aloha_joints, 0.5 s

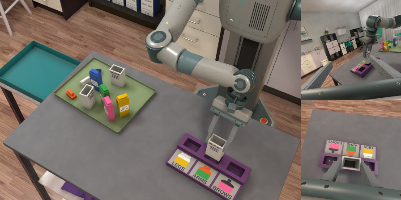R joints 83 -1 -82 89 -123 98 89, 647 128 136, 43 -3 -90, -5 -100 1, 58. L joints -4 33 47 123 -77 74 -44, 488 422 248, 75 -65 -7, -66 -74 -12, 128. Torso joints 685. Base. Camera 1344 289 1243, -53 -33 -78, -53 85 -1
[-0.064, 0.570, 0.817, 2.155, -1.339, 1.293, -0.759, 1.00, 1.447, -0.015, -1.437, 1.558, -2.151, 1.712, 1.545, 0.46, 0.685, 0.000, 0.000, 0.000]

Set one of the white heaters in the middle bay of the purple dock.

[-0.064, 0.570, 0.817, 2.154, -1.338, 1.293, -0.761, 1.00, 1.440, -0.015, -1.439, 1.554, -2.157, 1.704, 1.542, 0.41, 0.685, 0.000, 0.000, 0.000]
